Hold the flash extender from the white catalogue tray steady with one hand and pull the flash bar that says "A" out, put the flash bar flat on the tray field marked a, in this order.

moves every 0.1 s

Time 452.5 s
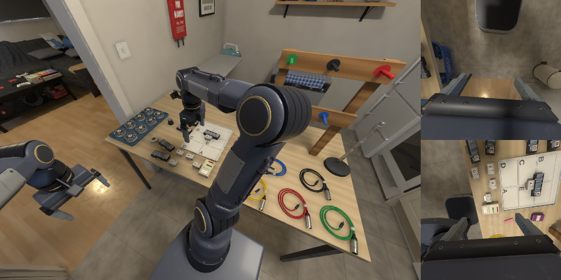C547 R484608362500600500548500588110e526537297 L401621294500600500452500412110e427543222

R500499499 L500499499
R503501501501500501500 L505501503501498499500
R508504506501500502500 L511504509502495497500
R513507511502500503500 L519506515502492495500
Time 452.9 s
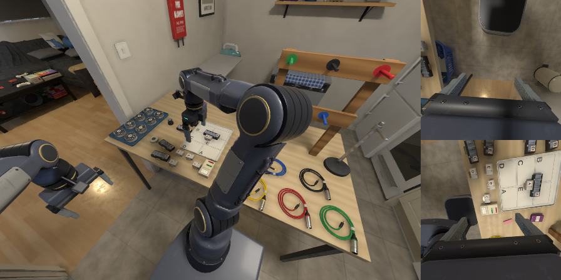C546 R486609364498600501548500588110e526537297 L404622296503600501456503410110e427544223

R516510515502500504497 L525508521503489493500
R518512518503500505500 L529510526504487491500
R520514520503500505493 L532512528504485490491
R521515521503501505500 L533512529504485490500
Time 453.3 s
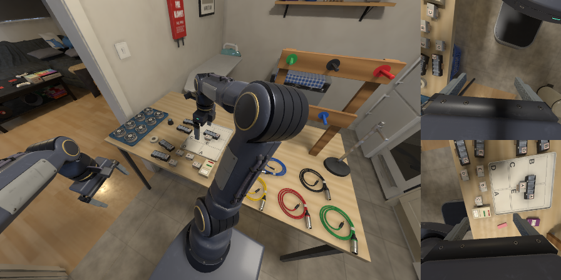C547 R494615372491600504548500588100e525537298 L417627308515599508476511404110e427546229

R521515521504501505493 L534512531505485490484
R521515521504500505500 L534511531505484490500
R520515520503500506493 L532511529505484491477
R520516521503500506500 L532511530505485491500
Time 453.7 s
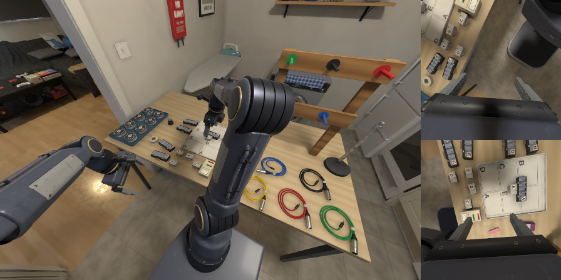C547 R502621380484598508549501587086e522537302 L429632319524595517497519402110e429549237

R519516522504500505493 L533511530505485490470
R518517521504501505500 L533511531505485490500
R518517521504501505493 L532510530505485490490
R517518521504500506500 L532510531505484490500
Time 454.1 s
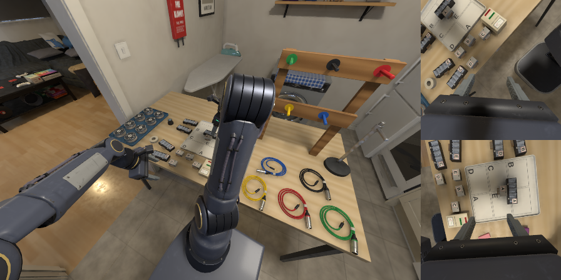C547 R509629390477596513549500587072e518539311 L443637333532590529522523405073e431553244

R516520521503500506492 L532510531505484490493
R515520521503500505500 L531510530505485491500
R514521521503501505493 L531511530505485490493
R512522520504501505500 L532511531505485490500
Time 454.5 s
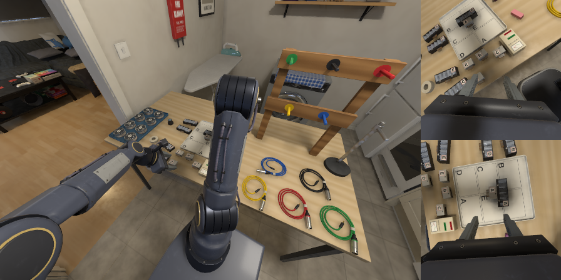C547 R516639400468593518549500587057e516544323 L457642348537582544549523416059e435558251

R510524520504500506497 L531511531505484490500
R506524519504500506500 L531509530505485491500
R503526518503500505500 L530510530505485491500
R500525515503501505500 L529509528504486491500
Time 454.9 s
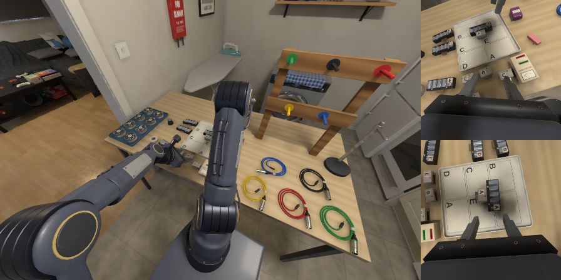C547 R518650409461589522549500587054e517552335 L470647361536573557569520431059e442564258

R497522511503501504500 L524508524504488492497
R495517507503500503500 L518505518504490494500
R494512504502500503500 L514504513503492495500
R497507502 L509502508
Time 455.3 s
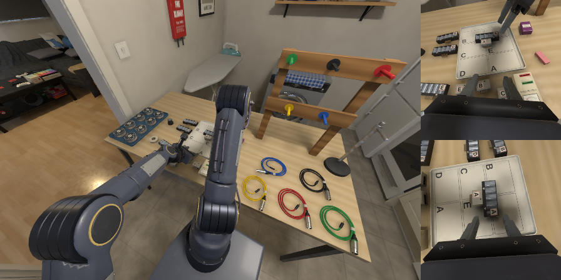C547 R516658412457587525550500587054e518557341 L478650369534568565580516441056e447569263

R499502500
L501499499
hold
L500499499500499500500
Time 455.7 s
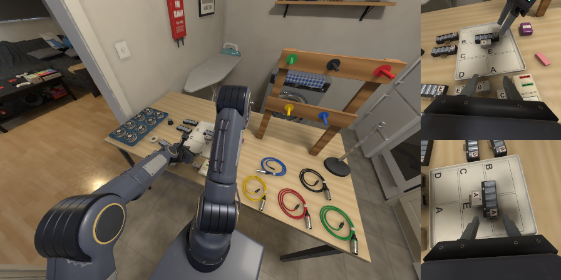C547 R516658412457587525550500587054e518557341 L478650369534568565580516442056e448570264

hold
hold
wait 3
R500498498 L501498498
L501498497
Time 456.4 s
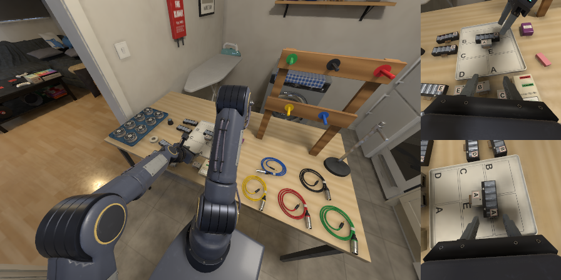C547 R516658412457587525550500587054e518557341 L478650369534568565580516442056e449570264

hold
hold
R500500499 L500499499
R497507500
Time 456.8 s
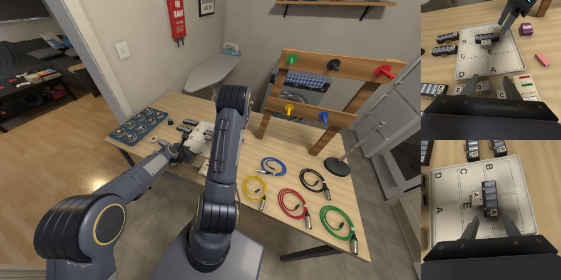C547 R516658412457587525550500587054e518557341 L478649369534568565580516442056e448569264

R493515502
R492518504
R493515504
R495511502
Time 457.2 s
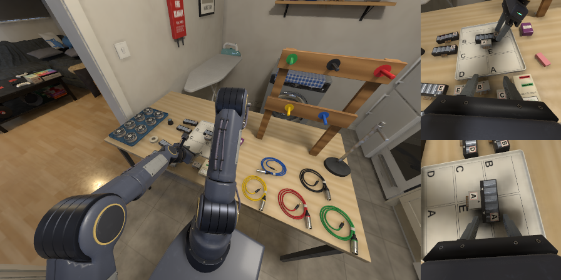C547 R513665414457587525550500587054e517561345 L478650369534568565580516442056e448569264

R496507501
R498503500
hold
hold
R501499498501500500477
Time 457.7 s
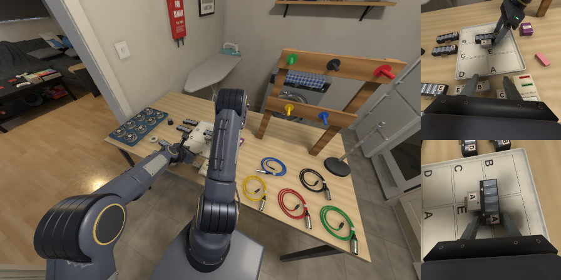C547 R512667414457587525550500587054e517562346 L478650369534568565580516442056e448569264

hold
hold
R500498499
hold
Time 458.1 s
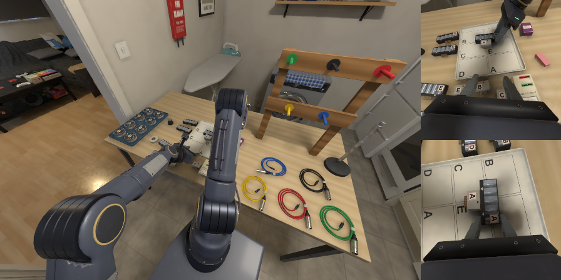C547 R512667414457587525550500587041e517562346 L478650369534568565580516442056e448569264

hold
hold
hold
R499497498500498500500 L505502505501498498500
R499495496500496500500 L511505512502494496500
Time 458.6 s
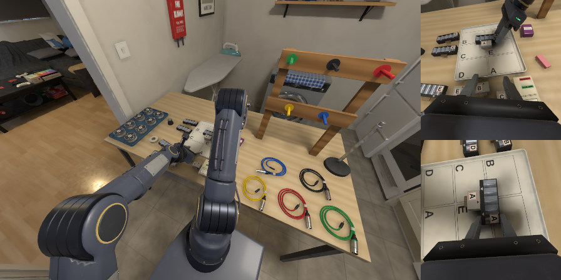C547 R512666414456587524548500588041e517562346 L479650371534567566582515444056e449570264

R498495493500493500500 L517508518503491494500
R496496491500491501500 L519509522504489493500
R495498489500490501500 L520512526504488492500
R495499489500490500500 L519513528504487492500
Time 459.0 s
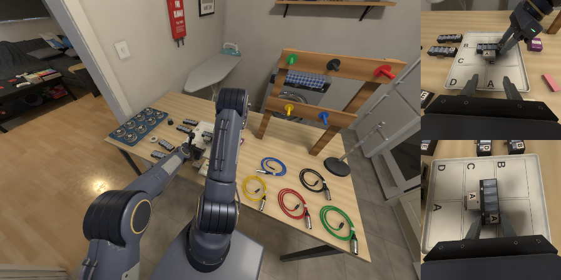C547 R510666410453586518536500593041e518561345 L487655381529560574591508459056e456578270

R495500489500490500500 L516513527504487492500
R496501491500492500500 L513511523503489493500
R498502494499495500500 L508509518503492495500
R499502496500497500500 L505506512502495497500
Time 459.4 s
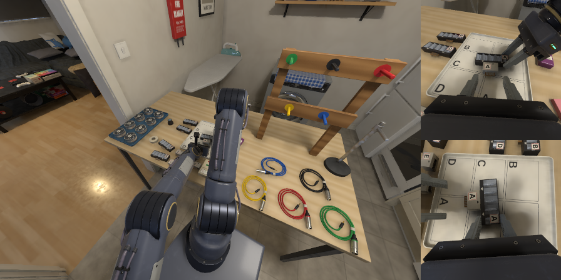C547 R508667408452587513527500596041e518562345 L492660391523555580596501472056e467590274

L502503505501497498500
hold
L500498499
R500499499
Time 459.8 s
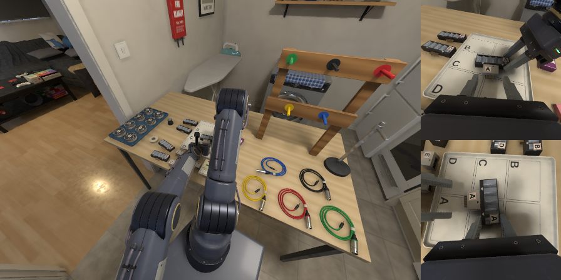C547 R508667407452587513526500597041e518562345 L492660392522554581596500474056e469593275

hold
L500500499
L501505506
L502509513
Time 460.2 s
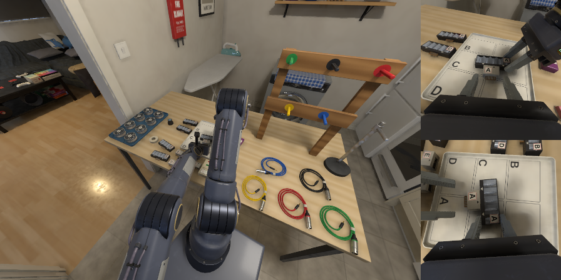C547 R508667407452587513526500597041e518562345 L492662394522555581596500474056e470595275

L504511514
L504508513501501501500
L503506509
L502504505
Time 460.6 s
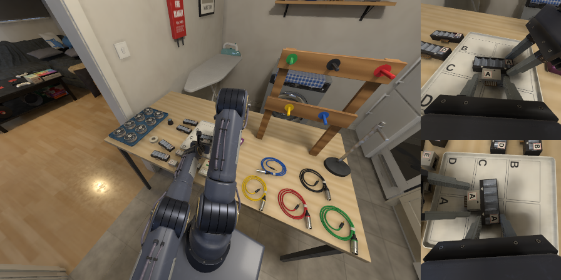C547 R508667407452587513526500597041e518562345 L494666399523554581596501473056e473609277

hold
hold
hold
L500499498500500500479
hold
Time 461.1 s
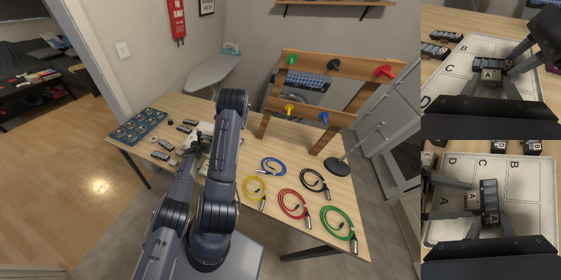C547 R508667407452587513526500597041e518562345 L494666400523554581596500473056e473612277

hold
hold
hold
hold
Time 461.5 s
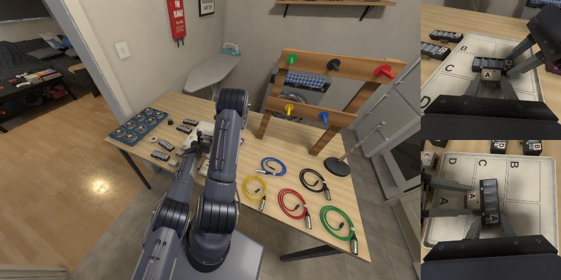C547 R508667407452587513526500596041e518562345 L494666400523554581596500473044e473612277

hold
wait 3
L500498497
hold
hold
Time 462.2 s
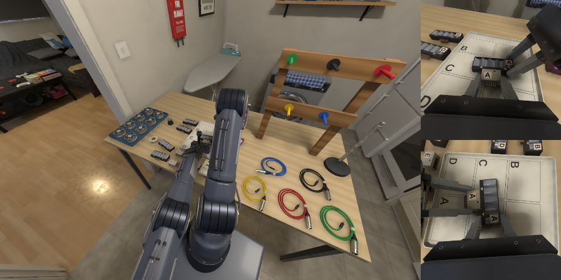C547 R508667407452587513526500597041e518562345 L494666400522555581596501473044e474611277

R501499499500500500500
hold
R501499500
R501499501
R502499504
R503499507
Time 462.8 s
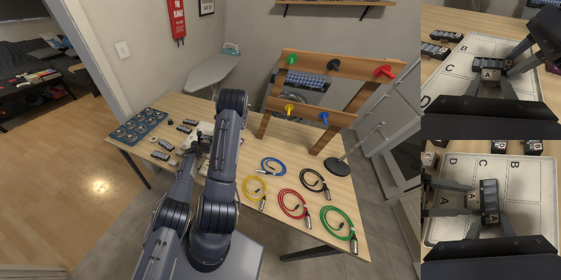C547 R508667408451586512525501597041e518563346 L494666400522554581596501473044e474611277

R504499510
R504499511
R503499508
R502498504
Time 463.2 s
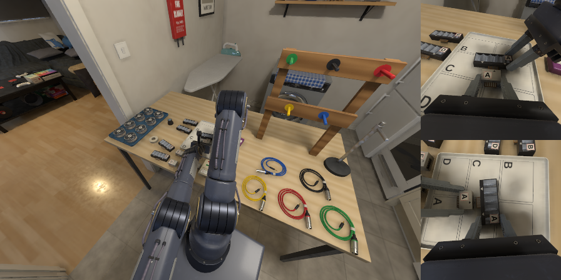C547 R510667412452587513526500597041e518565348 L494666400523554581596500473044e473611277

L500499498
R500499499
hold
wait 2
L500499498501500500513
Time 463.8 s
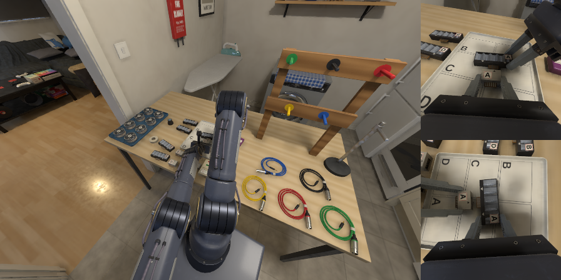C547 R510667412452587513526500597041e518565348 L494666400523555581596500473044e473611277

hold
hold
hold
hold
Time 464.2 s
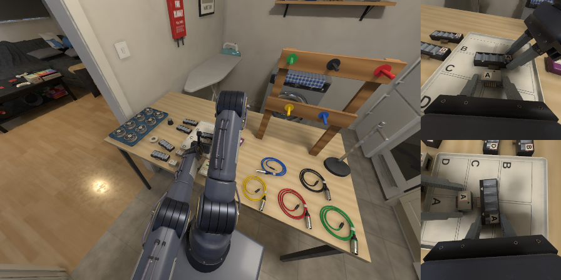C547 R510667412452587513526500597041e518565348 L494666400523554581596501473056e473611277

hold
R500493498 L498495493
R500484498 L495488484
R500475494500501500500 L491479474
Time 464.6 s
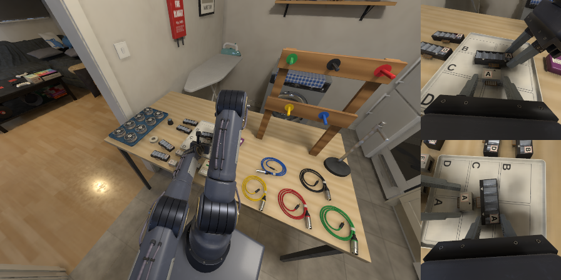C547 R510665412452587513526500597041e518564347 L493665398523554581596501473057e472604276

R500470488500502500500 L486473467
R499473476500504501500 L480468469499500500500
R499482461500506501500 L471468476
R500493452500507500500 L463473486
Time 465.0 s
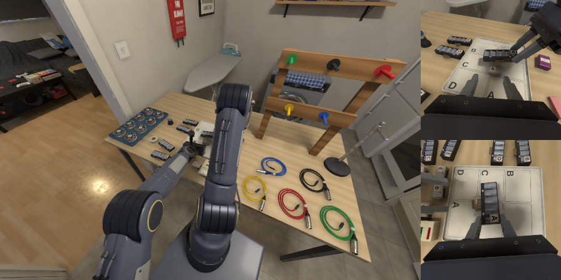C547 R509654403452586516532500595041e518553336 L485652386522554581596501473057e459581271

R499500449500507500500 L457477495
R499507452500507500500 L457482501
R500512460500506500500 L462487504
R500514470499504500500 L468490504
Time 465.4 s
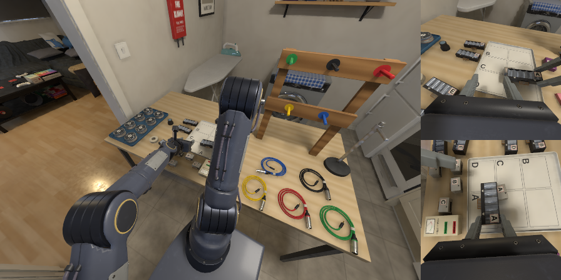C547 R509657384454586521541500591041e519545325 L468644386523554581596500473057e449577269

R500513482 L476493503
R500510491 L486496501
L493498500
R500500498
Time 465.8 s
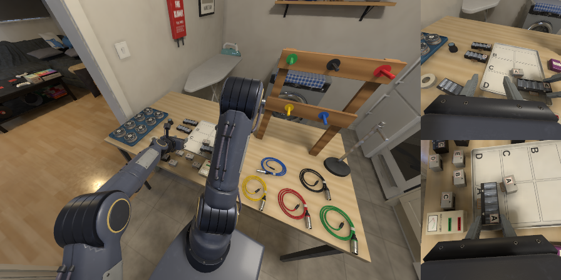C547 R509662379454587521543501591041e519546325 L460643387523555581596500473057e446577268

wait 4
L501499499
hold
L501499499
hold
hold
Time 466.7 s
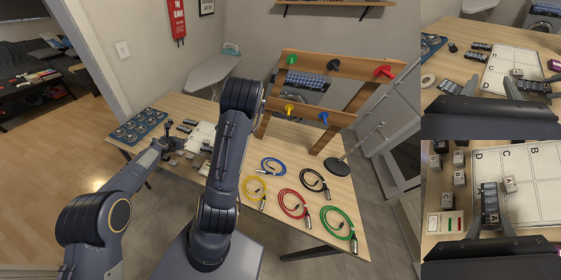C547 R509661379454587521542501591041e519546325 L461643387523555581596500473057e446577269

R500503498503500504500
R500508499505500508500 L500499499
R500510499505500509500
R500508500504500508500
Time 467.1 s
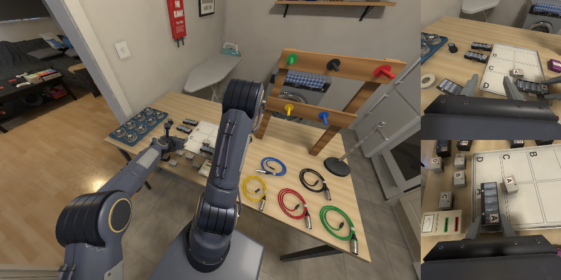C547 R509665379446580525542500591041e521549329 L461643387523555581596500473057e446578269

R501506499
R501505499
hold
hold
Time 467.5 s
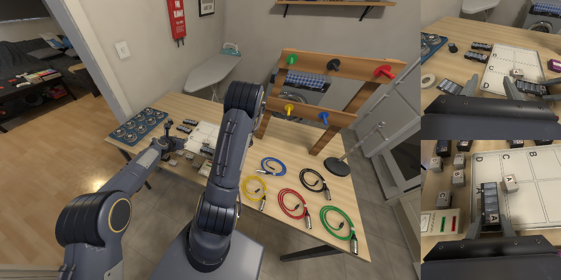C547 R509667379444579527542500591041e523551332 L461643387523555581596500473057e446578269

hold
R500499499500500500514
hold
hold
hold
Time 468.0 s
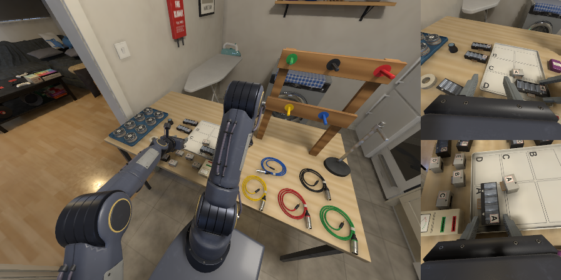C547 R509667379444579526542500591055e523551332 L461643387523555581596500473057e446578269

hold
hold
R504493497
R510483494
R515471492
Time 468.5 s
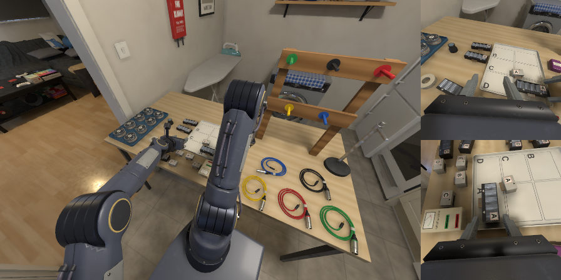C547 R511662378444579526542500591055e523549330 L461643387523555581596500473057e446578268

R518460490
R518455491
R516456492
R512464494
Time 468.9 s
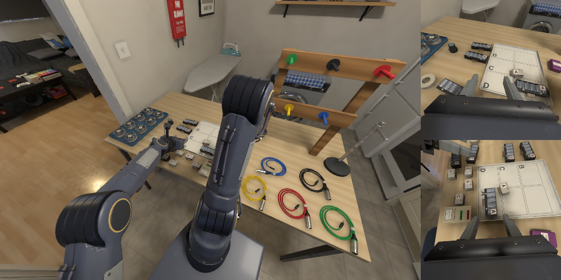C547 R517647375444579527543499590055e521541317 L461643388523554581596500473057e446578269

R509472495
R505482496
R502491497
hold
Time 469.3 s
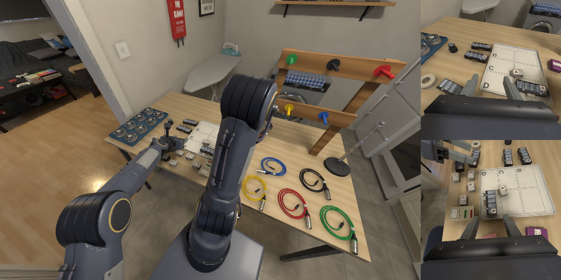C547 R520639374444579526543500590055e520539311 L461643388523555581596500473057e446578269

hold
hold
hold
hold
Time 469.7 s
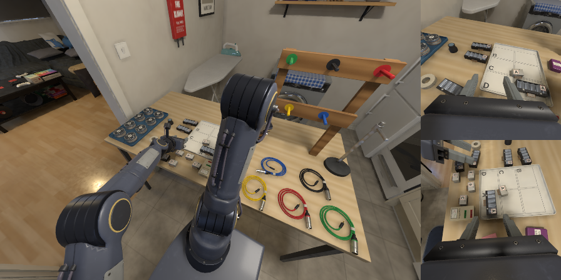C547 R520639374444579526543500591055e520539311 L461643388523555581596500473057e446578269

hold
hold
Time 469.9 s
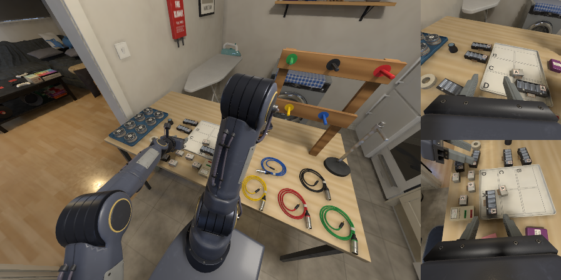C547 R520639374444579526543500591055e520539311 L461643388523555581596500473057e446578269

hold
hold
hold
hold
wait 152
done
